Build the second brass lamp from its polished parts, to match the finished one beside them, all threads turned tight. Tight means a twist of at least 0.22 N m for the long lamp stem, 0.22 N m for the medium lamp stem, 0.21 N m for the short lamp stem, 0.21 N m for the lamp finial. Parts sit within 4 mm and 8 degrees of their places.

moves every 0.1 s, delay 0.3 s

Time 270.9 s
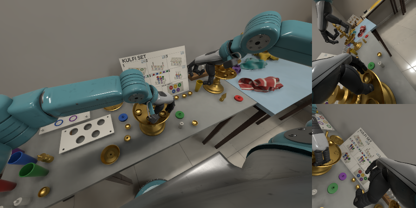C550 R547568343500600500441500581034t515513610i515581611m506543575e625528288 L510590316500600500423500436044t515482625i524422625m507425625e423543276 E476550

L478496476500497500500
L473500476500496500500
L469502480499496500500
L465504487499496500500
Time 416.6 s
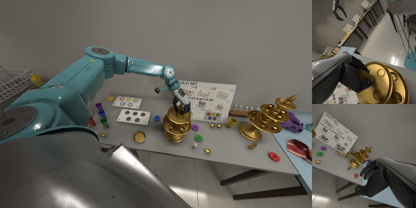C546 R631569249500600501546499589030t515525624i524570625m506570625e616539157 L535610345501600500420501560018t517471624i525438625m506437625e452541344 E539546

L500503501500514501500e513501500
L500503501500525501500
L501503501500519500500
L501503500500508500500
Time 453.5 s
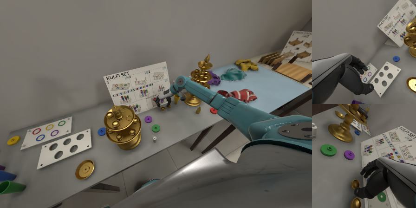C549 R515639370500600500400500508042t515518625i524575625m506575625e579582314 L383569274500600500524500403042t515482624i524425626m506425625e376535181 E474549

R500517500
R500511500
R500505500
R500502500
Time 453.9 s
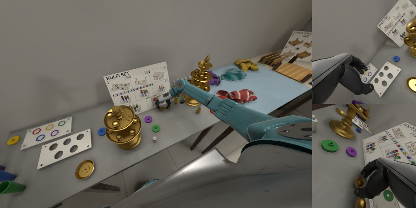C549 R515646370500600500400500508043t515518625i524576625m506576625e577584313 L383569274500600500524500403042t515482624i524425626m506425625e376535181 E474549

hold
hold
Rt500503500i500498500m500497500
Rt500506500i500495500m500495500
Rm500495500
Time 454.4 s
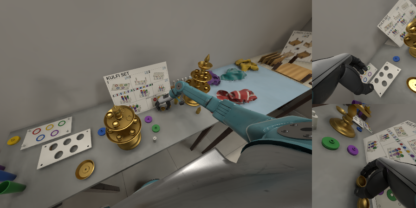C549 R515648370500600500400500508043t515518625i524576625m506576625e576584313 L383569274500600500524500403042t515482624i524425626m506425625e376535181 E474549

Rt500505500i500496500m500495500
Rt500505500i500496500m500495500
Rt500505500i500496500m500495500
Rt500505500i500496500m500495500
Rt500501500i500496500m500498500
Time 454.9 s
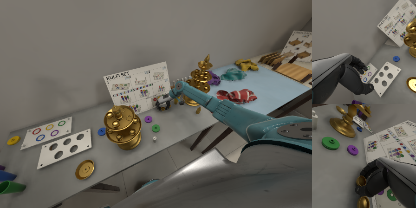C549 R515648370500600500400500508029t515525625i524570625m506569625e576584313 L383569274500600500524500403042t515482624i524425626m506425625e376535181 E474549

Rt500503499i499500500
Rt501507498i499499500m500498499
Rt501512497i499497499m500496498
Ri500495499m500495498
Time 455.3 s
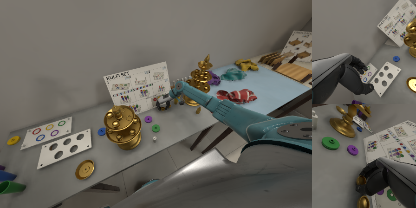C549 R515648370500600500400500508025t515526625i524567625m506566626e576584313 L383569274500600500524500403042t515482624i524425626m506425625e376535181 E474549

Ri500494499m500494498
hold
R500499500
R500496500
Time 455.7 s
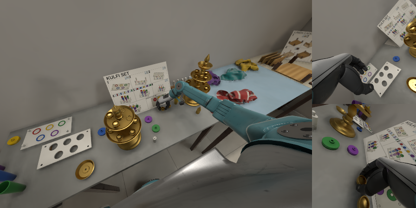C549 R515648370500600500400500508023t515529624i524568625m507566625e576584313 L383569274500600500524500403042t515482624i524425626m506425625e376535181 E474549

R500491500
R500484500
R499477499
R494470496500501500500
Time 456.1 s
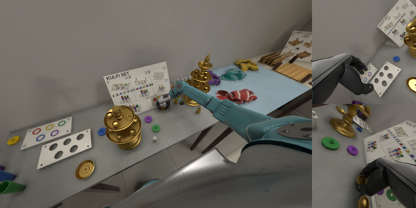C549 R515647370500600500400500508023t515529624i524567626m507566625e577584313 L383569274500600500524500403042t515482624i524425626m506425625e376535181 E474549

R488466491500502500500
R480463484500504501500
R474462478500505501500
R471462476499505500500
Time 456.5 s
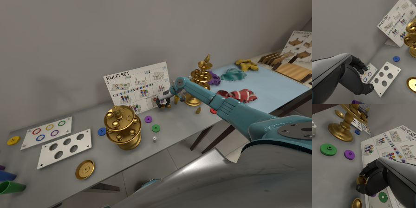C549 R513636369500600500400500509023t515529624i524567626m507566625e581581314 L383569274500600500524500403042t515482624i524425626m506425625e376535181 E474549

R470461477499504500500
R471461477500504500500
R471460476500505500500
R471460476499505500500
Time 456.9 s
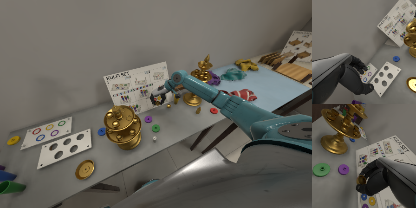C549 R500617358500600500401500517023t515529624i524567626m507566625e581579315 L383569274500600500524500403042t515482624i524425626m506425625e376535181 E474549

R471461477499505500500
R470463476500505500500
R469465474500505500500
R466470472499504501500
